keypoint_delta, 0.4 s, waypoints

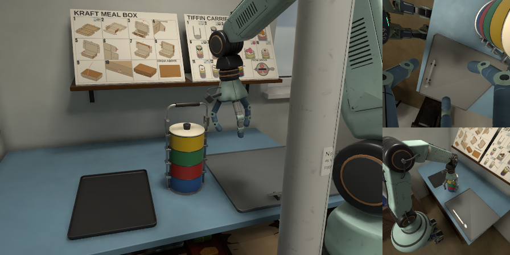R 144 292 755, 18 98 -6, -13 9 99, 89, tips 0 -58 147, 42 24 147, -44 25 147. Base. Camera 545, 1 37 93, 100 -3 0

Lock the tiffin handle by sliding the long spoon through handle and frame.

R587549494440512541538491466t500515499i489494490m517490485 B500500500
